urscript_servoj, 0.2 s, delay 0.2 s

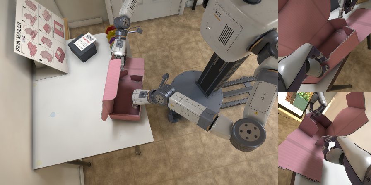R joints 57 69 -79 104 112 -22 -46, 531 -229 829, 21 27 -94, 56 76 34, 0, tips 32 78 95, 28 109 122, 5 40 64, -10 38 59, -22 37 55. L joints 85 35 -102 102 62 -40 33, 556 29 851, 4 -4 -100, -68 73 -5, 0, tips 14 -37 124, 20 -50 125, 3 -47 123, -12 -45 120, -28 -49 109. Torso joints 647. Camera 717 344 1761, -18 -36 -92, -87 49 -2
servoj([0.9939, 1.2045, -1.3860, 1.8210, 1.9498, -0.3889, -0.8011]) # right
rq_move(255) # right
set_thumb([0.032, 0.078, 0.095]) # right
set_index([0.028, 0.109, 0.122]) # right
set_middle([0.005, 0.040, 0.064]) # right
set_ring([-0.010, 0.038, 0.059]) # right
set_little([-0.022, 0.037, 0.055]) # right
servoj([1.4831, 0.6116, -1.7821, 1.7838, 1.0747, -0.7037, 0.5747]) # left
rq_move(255) # left
set_thumb([0.014, -0.037, 0.124]) # left
set_index([0.020, -0.050, 0.125]) # left
set_middle([0.003, -0.047, 0.123]) # left
set_ring([-0.012, -0.045, 0.120]) # left
set_little([-0.028, -0.049, 0.109]) # left
set_torso([0.647])

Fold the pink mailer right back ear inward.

servoj([1.1135, 1.1826, -1.5517, 1.9576, 1.1441, -0.2873, 0.1275]) # right
set_index([0.030, 0.110, 0.121]) # right
set_little([-0.021, 0.037, 0.055]) # right
servoj([1.4791, 0.6087, -1.7857, 1.7797, 1.0710, -0.7060, 0.5773]) # left
set_thumb([0.014, -0.065, 0.111]) # left
set_index([0.019, -0.029, 0.114]) # left
set_middle([0.005, -0.037, 0.117]) # left
set_ring([-0.012, -0.044, 0.120]) # left
set_torso([0.646])
